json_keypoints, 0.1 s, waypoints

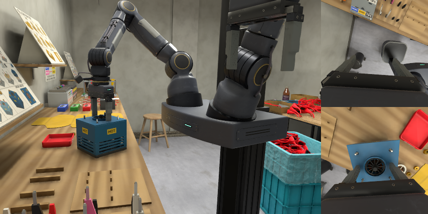R 427 -170 139, 0 0 -100, 31 -95 0, 88. L 299 439 343, 0 0 -100, 0 -100 0, 110. Base. Camera 654 744 337, -46 -87 -17, -88 47 2
{"right": {"points": [426.7, -170.5, 258.6, 410.7, -118.6, 138.7, 443.8, -221.7, 138.5]}, "left": {"points": [299.3, 438.8, 463.0, 299.1, 373.8, 343.1, 299.0, 503.8, 343.0]}, "base": [0.0, 0.0, 0.000]}

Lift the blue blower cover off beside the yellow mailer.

{"right": {"points": [427.3, -170.4, 258.8, 415.4, -134.5, 138.9, 439.1, -205.9, 138.7]}, "left": {"points": [299.2, 438.4, 463.2, 299.1, 373.4, 343.2, 299.1, 503.4, 343.2]}, "base": [0.0, -0.5, 0.001]}
